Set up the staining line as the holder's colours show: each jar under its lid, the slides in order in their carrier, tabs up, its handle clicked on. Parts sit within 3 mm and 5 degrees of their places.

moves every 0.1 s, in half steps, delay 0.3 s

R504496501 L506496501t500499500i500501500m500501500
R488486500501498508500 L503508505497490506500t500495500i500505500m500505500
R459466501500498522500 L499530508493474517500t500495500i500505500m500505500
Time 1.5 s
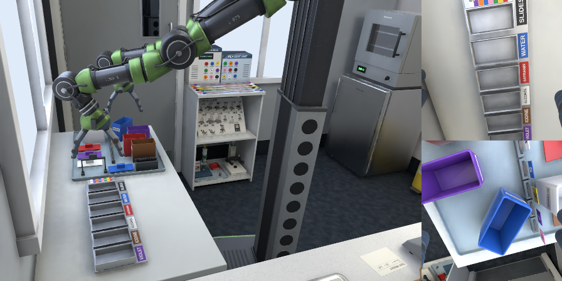C526 R411647628500600500401500485126t500425646i512574647m488574647e475562626 L420637496500600500599500515126t500575645i512426647m488426647e484551506

R429440501499496536500 L497552516489452526500t500495500i500505500m500505500
R406416501499494549500 L498564522488434532500t500495500i500504500m500504500
R424426492499492549500 L503564527490422535500t500495500i500504500m500504500
R469458478499492540500 L513560531494416533500t500488503i500509502m500509502
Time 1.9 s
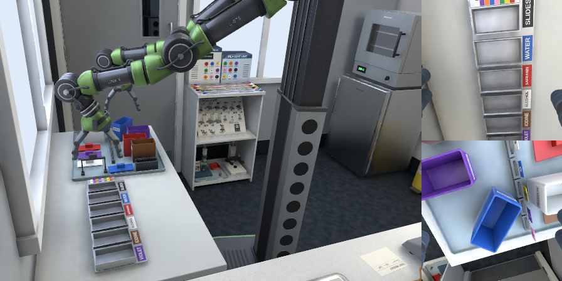C526 R406645628494600500401494484126t500425646i512574647m488574647e476562625 L419640497496600497597505523122t500570646i512431647m488431647e485553506

R530504459497490528500 L524552537501412529500t500499500i500502500m500502500
R581544446497490516500 L535544541506410525500t500489501i500508501m500508501
R619566440497488508500 L544534547513408521500t500503499i500498499m500498499
R641572440495488503500 L554526550520408516500t500504499i500497499m500497499
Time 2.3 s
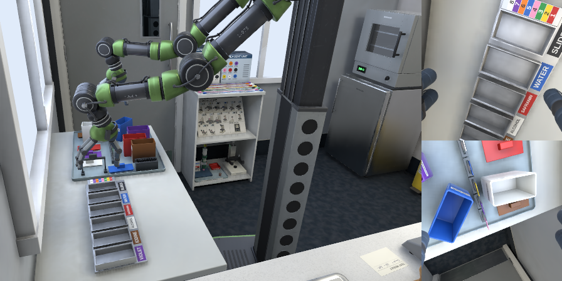C526 R395635626470595499407470481126t500425646i512574647m488574647e481567625 L419650501481597486577523560106t500561647i512438648m488438648e498567508

R652566444496488501500 L563518556526410511500
R659558452496488501500 L568510561531412508500
R664546457496488501500 L568502561534420504500
R669536464494488501500 L563494558532430502500
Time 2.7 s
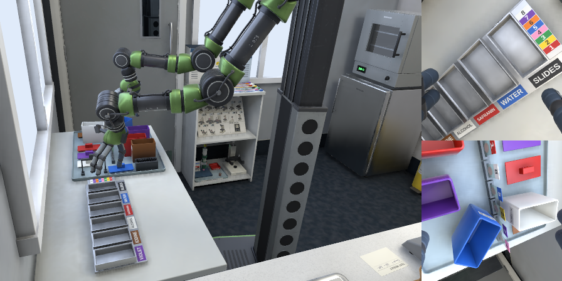C526 R416646615465593494410465475126t500425646i512574647m488574647e507584622 L427657510479596483528523593109t500563646i512437647m488437647e518582512

R672522470494488501500 L547492545526448501500
R673512477494486499500 L528494527516470499500
R674498483496486499500
R673488489496486499500
